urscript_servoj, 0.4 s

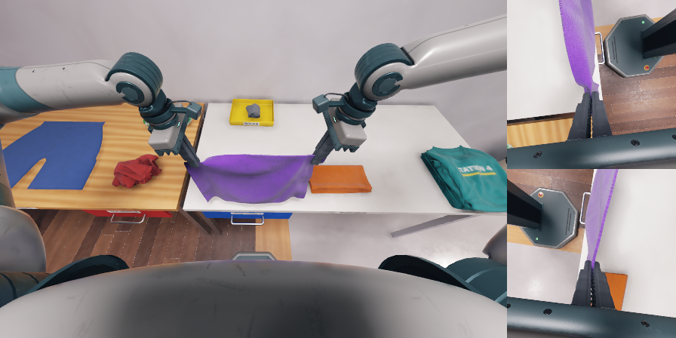R joints 122 47 -122 137 101 -62 -8, 428 -184 1151, 0 13 -99, 100 0 0, 3. L joints 90 50 -84 137 94 -88 -2, 428 185 1135, 0 -11 -99, -100 0 0, 4. Torso joints 855. Base. Head 0 57. Camera 130 4 1566, 53 0 -84, 0 -100 0
servoj([2.1292, 0.8138, -2.1305, 2.3887, 1.7587, -1.0783, -0.1441]) # right
rq_move(249) # right
servoj([1.5629, 0.8645, -1.4722, 2.3907, 1.6371, -1.5302, -0.0429]) # left
rq_move(247) # left
set_torso([0.855])
set_base([0.000, 0.000, 0.0000])
set_head([0.0006, 0.9996])

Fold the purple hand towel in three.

servoj([2.1316, 0.8147, -2.1295, 2.3932, 1.7577, -1.0779, -0.1401]) # right
rq_move(255) # right
servoj([1.5644, 0.8653, -1.4716, 2.3953, 1.6368, -1.5309, -0.0442]) # left
rq_move(255) # left
set_base([-0.001, -0.001, -0.0008])
set_head([-0.0007, 0.9990])
